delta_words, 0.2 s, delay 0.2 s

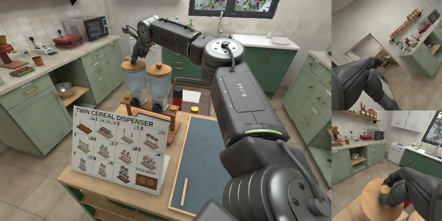R -148 255 685, -47 88 -1, -1 1 100, 20, tips 13 21 104, 21 53 106, 5 54 105, -8 36 47, -18 35 43. L -597 201 63, -41 86 30, 69 50 -51, 81, tips 13 26 94, 17 -104 94, 3 -105 96, -10 -105 93, -25 -101 75. Base. Head -44 39. Camera 652, 0 63 78, 100 0 0

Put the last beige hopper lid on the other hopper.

R down 2 close 15t502516495i498490497m500494498r500499501l500500500 Li500500500m500500500r500500500l500501500 B500500500
